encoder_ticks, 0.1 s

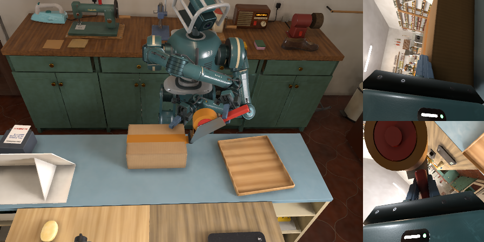R joints 112 -19 -109 87 45 -109 61, 495 99 235, 93 -32 -18, 3 54 -84, 22. L joints 37 14 -76 119 -28 -56 152, 418 -129 115, 78 -62 -7, -5 5 -100, 0. Torso joints 368. Base. Camera 1355 -199 1056, -71 9 -69, 6 100 6
3319,1836,807,3039,2557,803,2739,22,2475,2210,1183,3401,1734,1415,3778,0,368,0,0,2048

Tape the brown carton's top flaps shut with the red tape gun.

3308,1834,782,3048,2553,798,2727,0,2471,2212,1179,3391,1737,1421,3782,0,367,0,0,2048
